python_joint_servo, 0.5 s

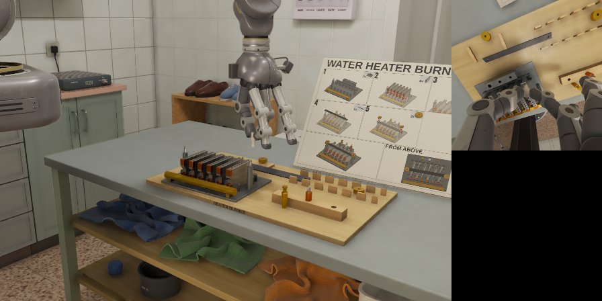R joints 9 35 4 106 -16 46 82, 592 -54 142, 0 -1 -100, -11 -99 1, 8, tips 0 -17 175, 30 102 173, 0 14 178, -30 94 176. Torso joints 838. Base. Camera -45 -833 389, 56 78 -28, 81 -58 1
arm.servo_j([0.149, 0.611, 0.063, 1.846, -0.273, 0.796, 1.429])
arm.gripper.move(0.008)
arm.move_thumb(0.000, -0.017, 0.175)
arm.move_index(0.030, 0.102, 0.173)
arm.move_middle(0.000, 0.014, 0.178)
arm.move_ring(-0.030, 0.094, 0.176)
torso.move(0.838)
base.move(0.000, 0.000, 0.000)

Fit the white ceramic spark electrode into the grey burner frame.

arm.servo_j([0.075, 0.644, 0.138, 1.864, -0.328, 0.749, 1.381])
arm.gripper.move(0.000)
arm.move_thumb(0.000, -0.009, 0.172)
arm.move_index(0.030, 0.096, 0.176)
arm.move_middle(0.000, 0.001, 0.172)
